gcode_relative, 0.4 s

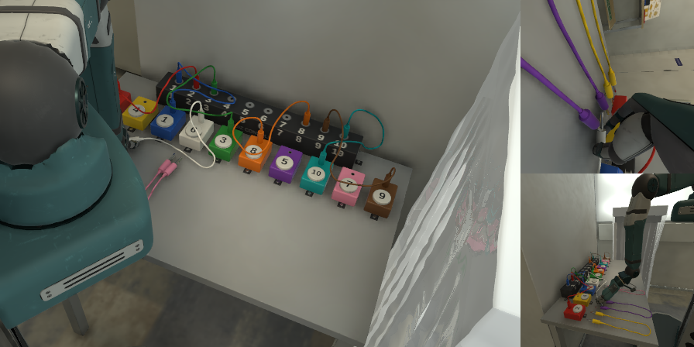R 346 447 733, 66 15 -74, -17 98 5, 8, tips 14 30 125, 15 63 125, 6 44 74. Base. Camera -12 -411 1653, 46 48 -75, 79 -60 9

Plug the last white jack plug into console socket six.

G91 G1 X0.2 Y-0.2 Z-0.7 A0.4 B-1.5 C0.9 S7.4
